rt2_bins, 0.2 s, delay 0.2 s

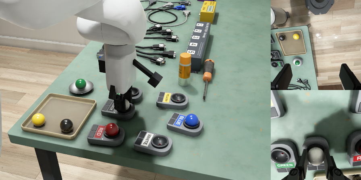R 522 -355 851, 0 0 -100, -100 0 0, 32. L 388 -54 1082, 0 0 -100, 0 100 0, 89. Camera -105 -678 1364, 75 34 -57, 40 -92 -3

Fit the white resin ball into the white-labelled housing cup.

0 113 107 144 128 128 128 255 128 128 128 128 128 128 0
